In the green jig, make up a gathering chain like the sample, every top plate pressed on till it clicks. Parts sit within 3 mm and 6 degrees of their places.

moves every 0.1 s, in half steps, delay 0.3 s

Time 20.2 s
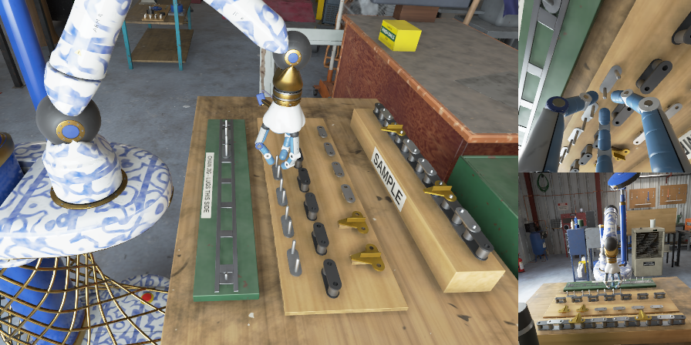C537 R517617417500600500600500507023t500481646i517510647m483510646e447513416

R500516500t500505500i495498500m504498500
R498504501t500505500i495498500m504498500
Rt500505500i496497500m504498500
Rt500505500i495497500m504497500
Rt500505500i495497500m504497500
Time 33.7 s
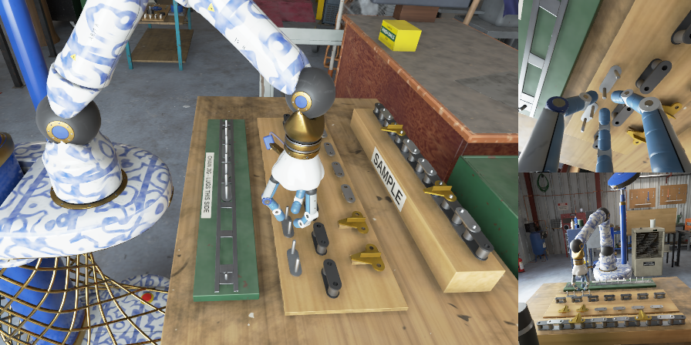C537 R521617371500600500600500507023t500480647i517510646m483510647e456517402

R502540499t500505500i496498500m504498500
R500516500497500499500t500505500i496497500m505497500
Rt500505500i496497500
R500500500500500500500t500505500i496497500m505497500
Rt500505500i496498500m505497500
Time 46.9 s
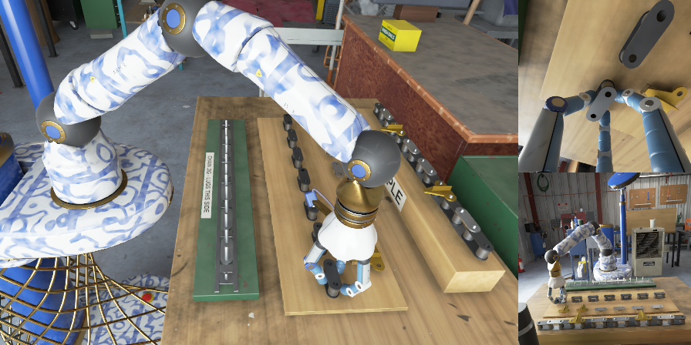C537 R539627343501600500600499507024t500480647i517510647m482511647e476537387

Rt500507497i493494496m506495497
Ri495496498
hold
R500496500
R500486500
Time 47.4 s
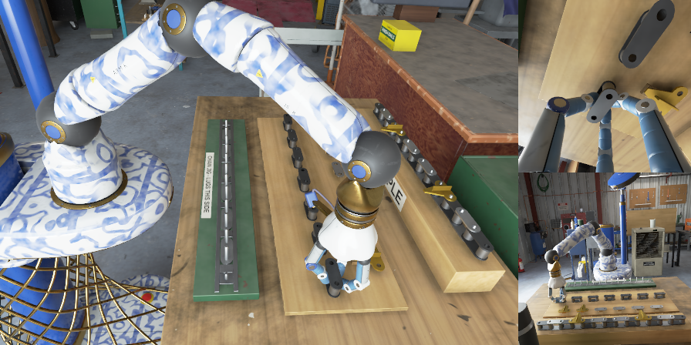C537 R539627343501600500600499507010t500484645i509506643m490507643e476537387

R494474500
R470468501
R443464504
R422460504
R409462505e438440523
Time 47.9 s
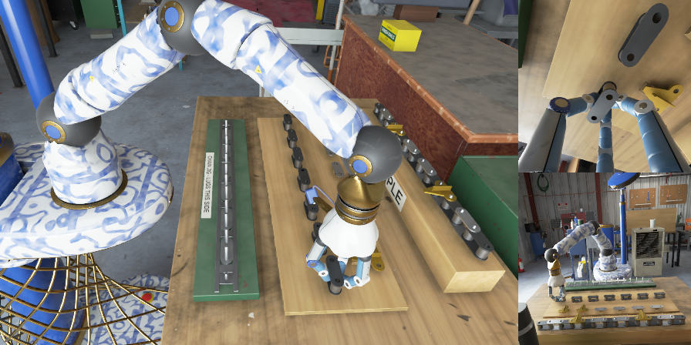C537 R539624343501600500600499507007t500485645i507506643m492507643e475535388

R405470506
R401476506
R398486505
R400494504500500504500
R415500504
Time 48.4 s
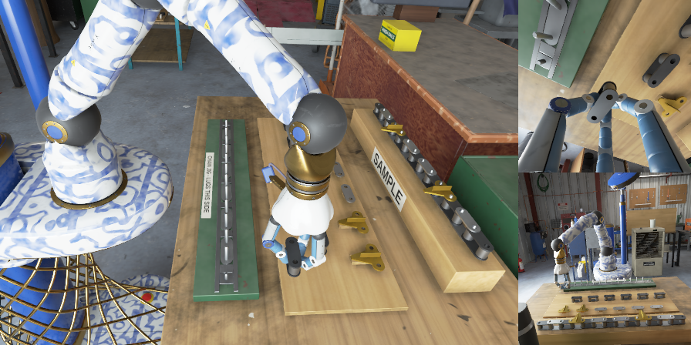C537 R518615344502600500600498507007t500485645i507506643m492507643e460520393

R437504504
R464504502
hold
hold
hold
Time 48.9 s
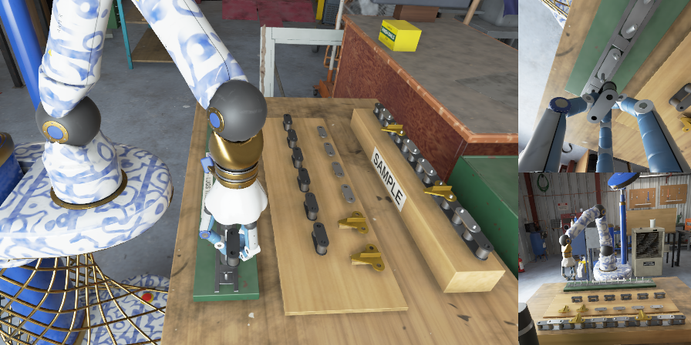C537 R494614346501600500600499507007t500485645i507506643m492507643e442510394

R500500500
R502504499496498502500
R502508499493498503500
R500508500
R500508500
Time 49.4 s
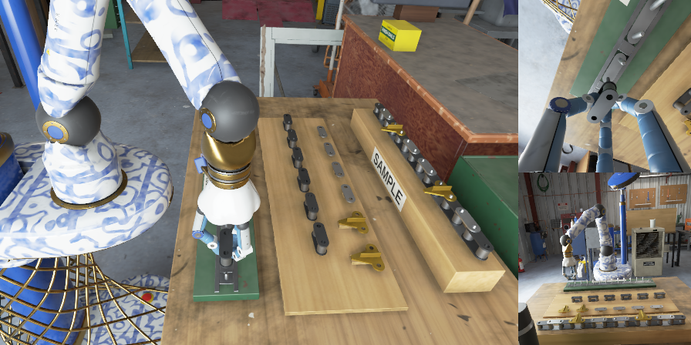C537 R492614346500600500600500507007t500485645i507506643m492507643e442510394

R500510500
R500510500
R500508500
R500510500
R500510500
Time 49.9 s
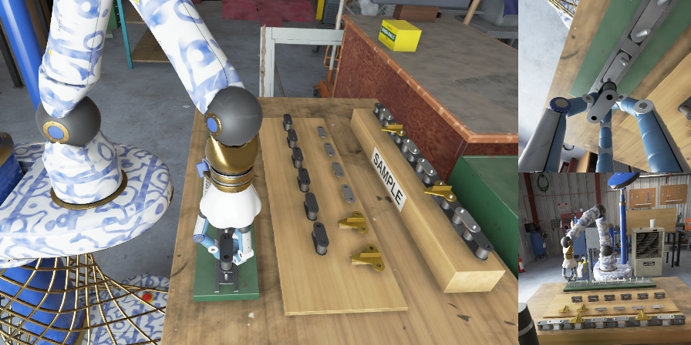C537 R493617346499600497600502508007t500485645i507506643m492507643e443510395

R500510500
R500510500
R500510500
R500510500
R500510500
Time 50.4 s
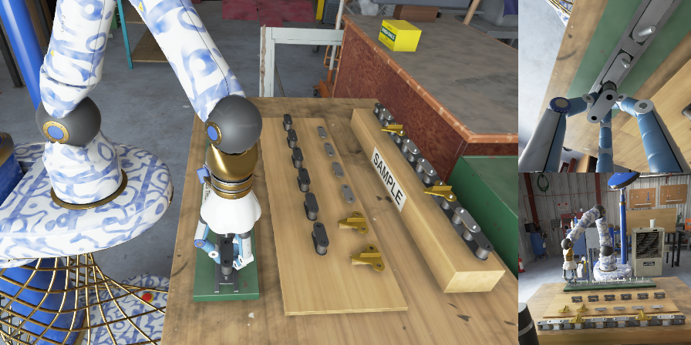C537 R493620346499600497600502508007t500485645i507506643m492507643e445511395

R500510500
R500512500
R500508500
hold
hold
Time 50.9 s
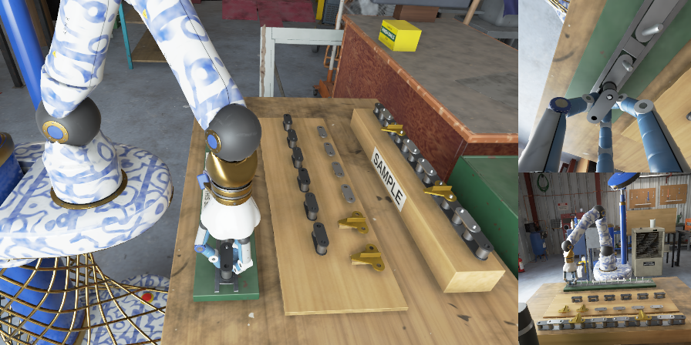C537 R493623346499600496600502508007t500485645i507506643m492507643e447512394

R500500500t500506498
Rt500501499i503500500m497500500
Rt500489501i514506503m486506503
Rt500481501i522510503m479510503
Rt500481501i522511503m479510503
Ri520510502
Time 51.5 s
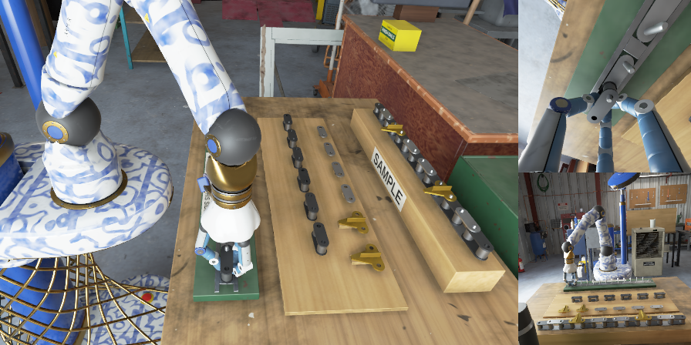C537 R493624346499600497600502508007t500485645i507506643m492507643e448512394

Rt500496500i508504501m494503500
Ri502501500
R500496500i498499500
R500468500
R503438501
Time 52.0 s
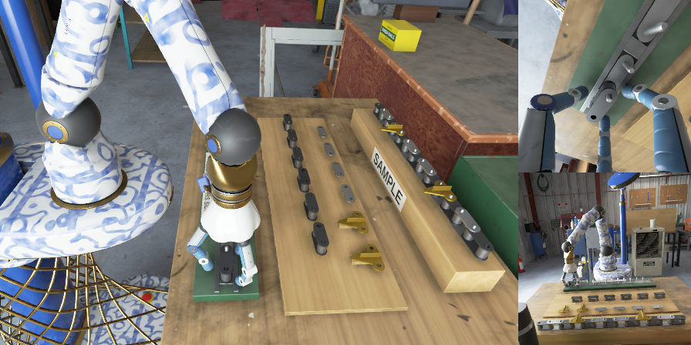C537 R493624346499600497600502508056t500464646i532519646m469518647e448512394

R527448513
R556480525
R579500535503500501500
R588502540504500498500
R591506543
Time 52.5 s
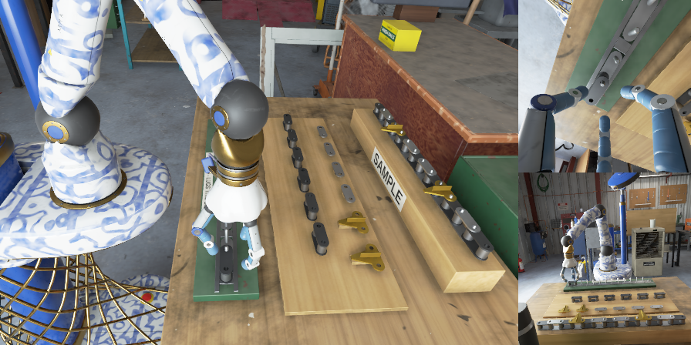C537 R497614348499600496600501508055t500465647i531518646m469518646e444510395

R592512545501500497500e559534517
R591516543503502497500e559538517
R590518541
R576518534
R559516528501500497500
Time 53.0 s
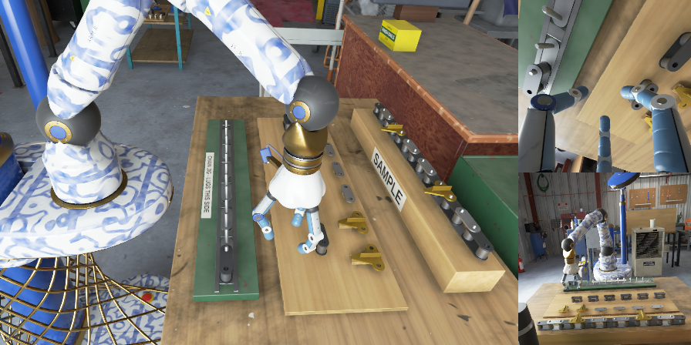C537 R519616357499600498600501508055t500465647i531518646m469518646e458518399

R533510517
R510504504
hold
hold
R500522500t500502500i498499500m501499500
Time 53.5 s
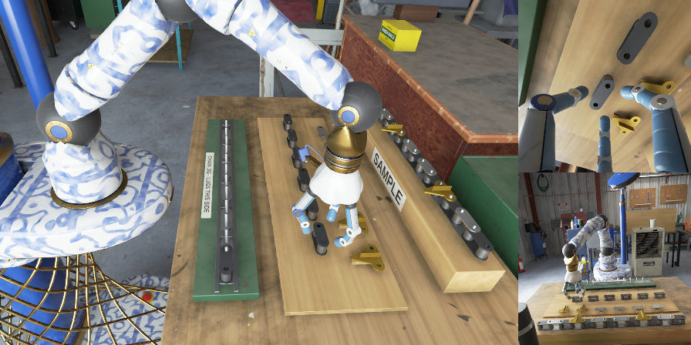C537 R537620366500600499600500507055t500465647i531518646m469518646e470527401

R500542500t500508500i494496500m506496500
R500534500t500512500i490494500m510494500
R498514501t500512500i490494500m510494500
R498504501t500512500i490494500m510494500
Rt500512500i490494500m510494500
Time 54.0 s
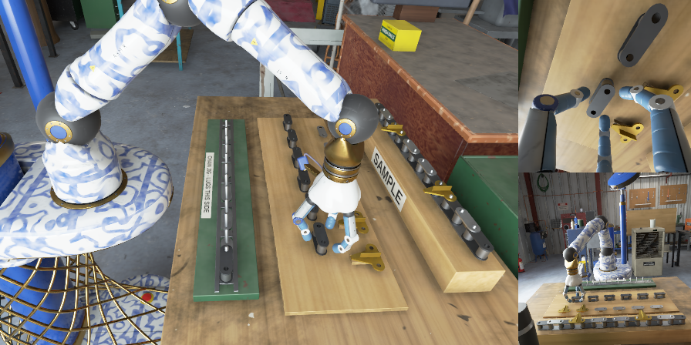C537 R537625366500600499600500507051t500467647i529517646m471517646e471529400

Rt500505500i490495500m510494500
Rt500501499i498499499m501499499
Rt500503497i497497497m503498497
Rt500506496i495496495m505496495
hold
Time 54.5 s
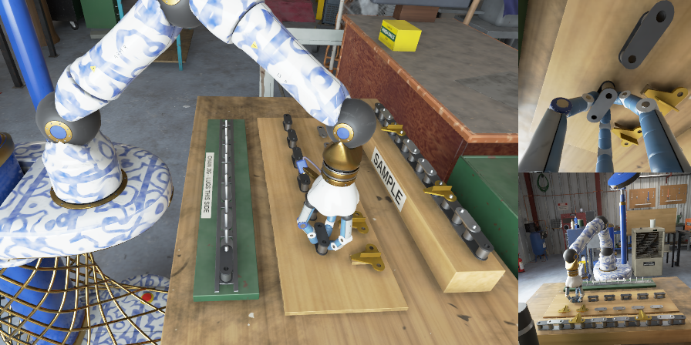C537 R537627366500600499600500507018t500483647i514509647m486509647e472529400

Rt500507497i494496497m506496497
R499496498t500507498
R499486498
R496474500
R472468501
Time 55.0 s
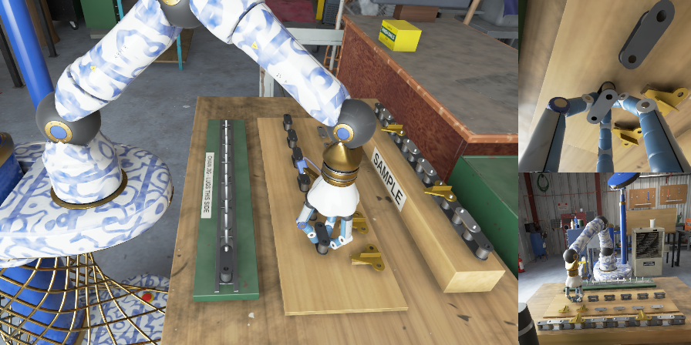C537 R537627366500600499600500507010t500485645i509507643m491508643e472529400

R444464501
R423462501
R409462500
R405470500
R403478501501500502500
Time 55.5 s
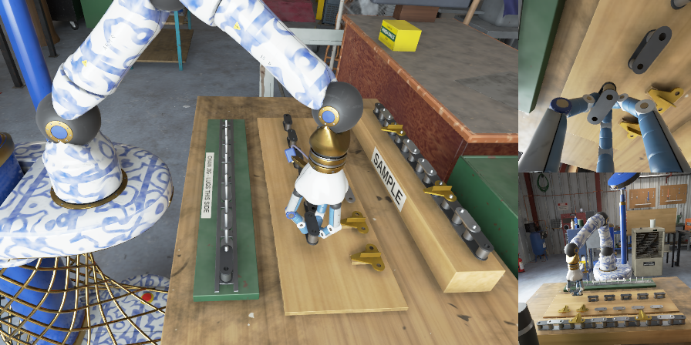C537 R529619366501600499600499507008t500486645i508508643m492508643e465523401

R401486502
R400494500
R418500499
R437504500
R466504501
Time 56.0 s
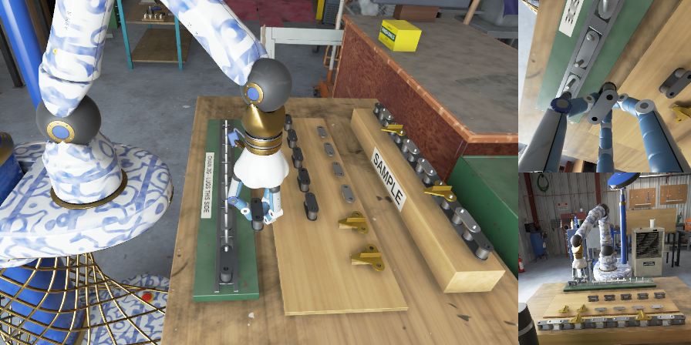C537 R502613367502600500600498507008t500486645i508507643m492508643e443509401

R489500500
hold
hold
R500502500501498502500
R500506500502498504500
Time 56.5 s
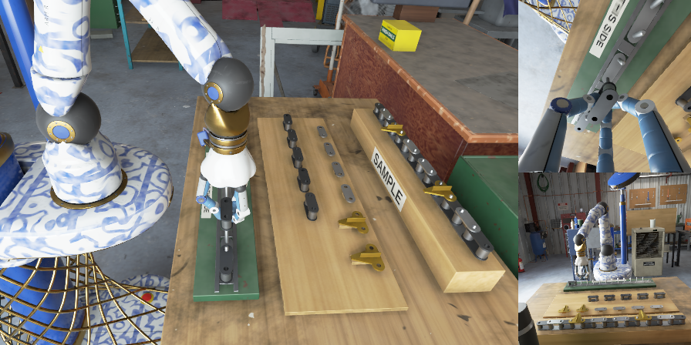C537 R491614367501600500600499507008t500486645i508507643m492508643e431506399

R500508500502498504500
R500508500
R500508500
R500510500
R500510500
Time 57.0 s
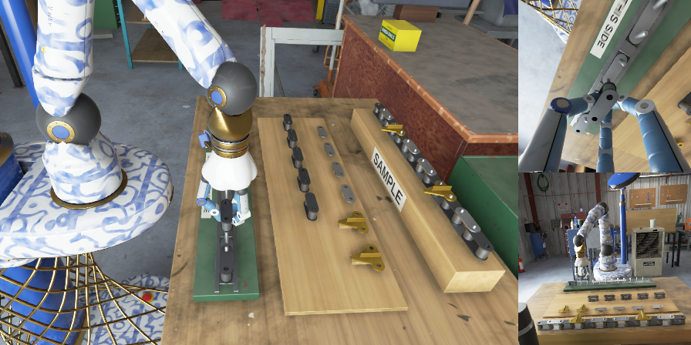C537 R491616367499600501600501508008t500486645i508507643m492508643e434506400

R500510500
R500510500
R500510500
R500510500
R500510500
